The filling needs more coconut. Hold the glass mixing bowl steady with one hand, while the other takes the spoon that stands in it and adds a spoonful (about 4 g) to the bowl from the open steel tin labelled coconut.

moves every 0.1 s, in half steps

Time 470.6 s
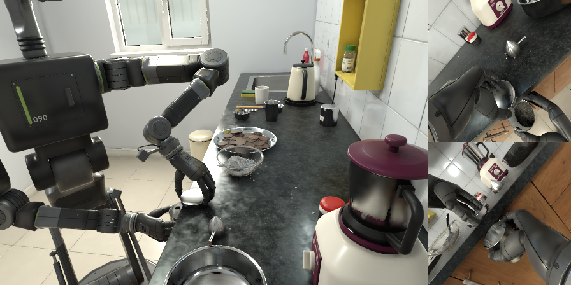C525 R462639419583509555555500416068t515506624i521588625m504589625r488590622l472589609e333620411 L471620416499600500408499539072t515498624i522411625m504411625r487418621l472416609e492539483

L475498508
L491492504
L504486501
L516488499
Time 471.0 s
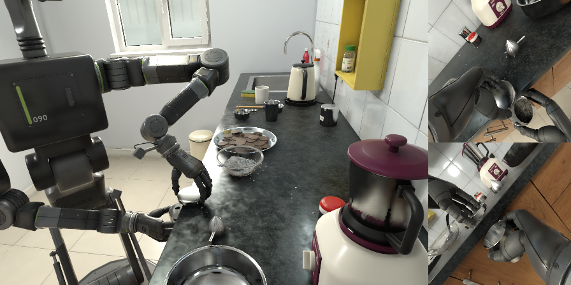C525 R462639419583509555555500416068t515506624i521588625m504589625r488590622l472589609e333620411 L470619417499600500408499539072t515498624i522411625m504411625r487418621l472416609e492539483

L520496500
L510504500
L498510500
L488508501
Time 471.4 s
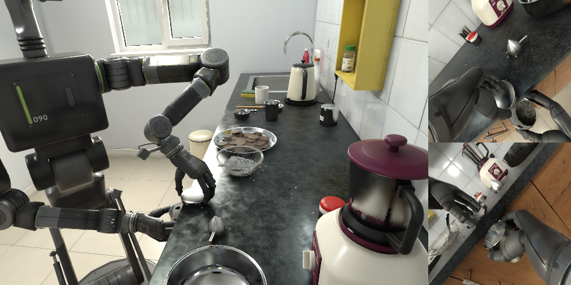C525 R462639419583509555555500416068t515506624i521588625m504589625r488590622l472589609e333620411 L472620417499600500408499539072t515498624i522411625m504411625r487418621l472416609e492539484

L480502502
L466498505
L452498506
L446498508
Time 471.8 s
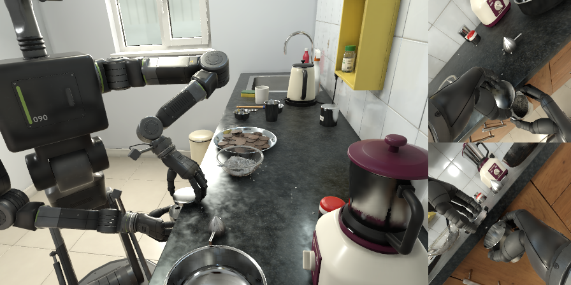C525 R462639419583509555555500416068t515506624i521588625m504589625r488590622l472589609e333620411 L465620418499600500408499539072t515498624i522411625m504411625r487418621l472416609e492541481

L446498508
L456498506
L464498504
L484492501500500500500
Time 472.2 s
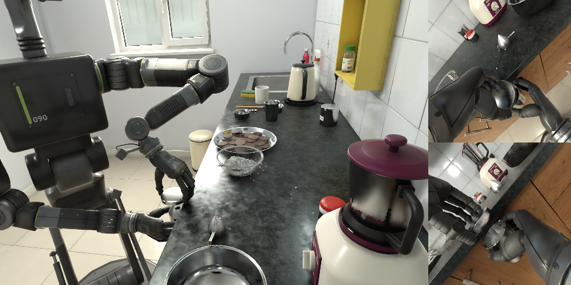C525 R462639419583509555555500416068t515506624i521588625m504589625r488590622l472589609e333620411 L457620419499600500408499539072t515498624i522411625m504411625r487418621l472416609e492543474

L506486499
L533488491
L554494486
L566496483
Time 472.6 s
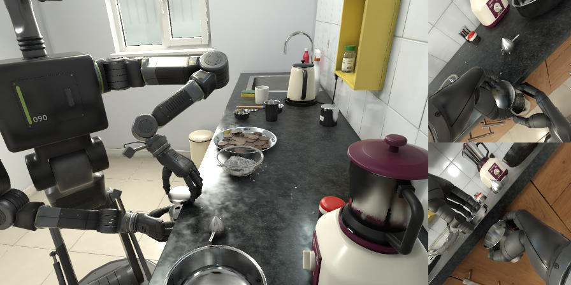C525 R462639419583509555555500416068t515506624i521588625m504589625r488590622l472589609e333620411 L465619418499600500408499538072t515498624i522411625m504411625r487418621l472416609e492541479

L562498484e501484534
L539498489
L513496495
L500498500
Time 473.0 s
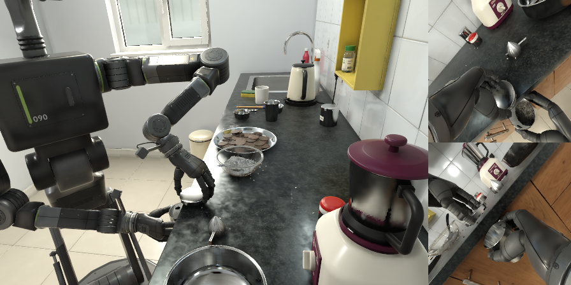C525 R462639419583509555555500416068t515506624i521588625m504589625r488590622l472589609e333620411 L472619416499600500408499539072t515498624i522411625m504411625r487418621l472416609e492538483

hold
hold
L498500498
L496506499
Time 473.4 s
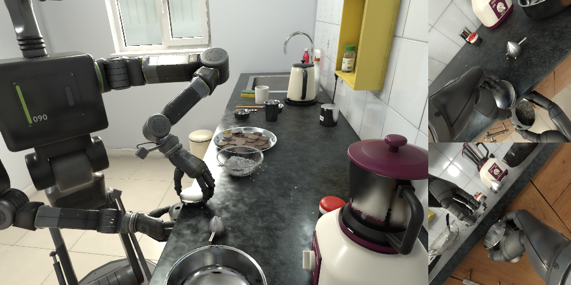C525 R462639419583509555555500416068t515506624i521588625m504589625r488590622l472589609e333620411 L472619416499600500408499538072t515498624i522411625m504411625r487418621l472416609e492539484

L492510500
L486508503500498500500
L480502502
L470498504
